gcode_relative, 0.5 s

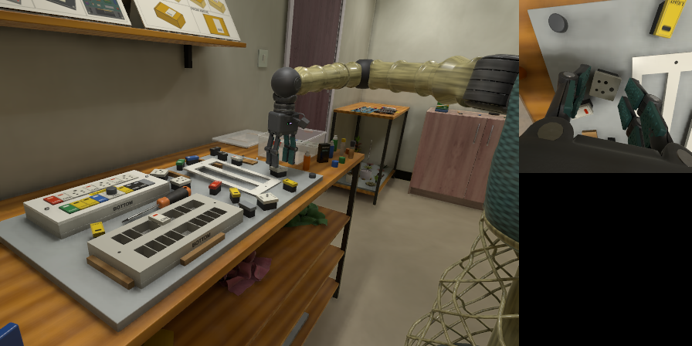R 527 -490 854, -1 0 -100, 93 36 -1, 53. Base. Camera 841 389 1138, -26 -91 -34, -97 25 5

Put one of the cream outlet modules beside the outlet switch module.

G91 G1 X0.4 Y-0.3 Z-16.4
